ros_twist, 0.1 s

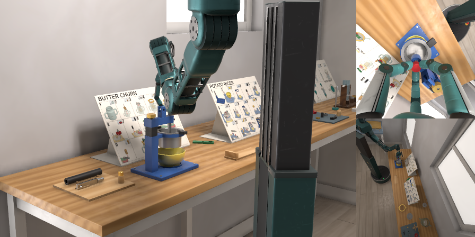R 181 -515 239, -3 1 -100, 39 92 0, 15, tips 0 -15 151, 15 9 152, -13 7 151. Base. Camera 215 1206 567, -4 -98 -21, -100 4 0

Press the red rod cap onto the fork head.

twist: {linear: {x: 0.000, y: -0.007, z: -0.037}, angular: {x: 0.00, y: 0.00, z: 0.00}}
gripper: {position: 0.000}
thumb: {thumb_x: 0.000, thumb_y: 0.000, thumb_z: 0.000}
index: {index_x: 0.000, index_y: 0.000, index_z: 0.000}
middle: {middle_x: 0.000, middle_y: 0.000, middle_z: 0.000}
cmd_vel: {linear: {x: 0.000, y: 0.000}, angular: {z: 0.00}}
